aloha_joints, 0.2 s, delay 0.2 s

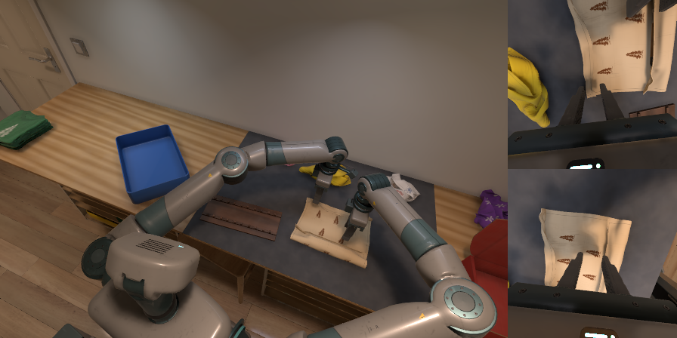R joints 124 45 -119 99 -68 83 -51, 604 -298 963, 0 0 -100, -99 -15 0, 42. L joints 106 -14 -102 41 112 -92 -28, 693 -147 958, 0 1 -100, -99 -14 0, 34. Torso joints 572. Base. Camera -1 -242 1820, 59 33 -74, 52 -85 3
[1.856, -0.246, -1.777, 0.708, 1.949, -1.611, -0.496, 0.27, 2.157, 0.784, -2.072, 1.733, -1.182, 1.447, -0.896, 0.33, 0.572, 0.000, 0.000, 0.000]

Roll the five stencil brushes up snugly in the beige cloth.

[1.847, -0.244, -1.780, 0.714, 1.944, -1.602, -0.494, 0.27, 2.088, 0.726, -2.069, 1.522, -1.183, 1.459, -1.039, 0.30, 0.572, 0.000, 0.000, 0.000]
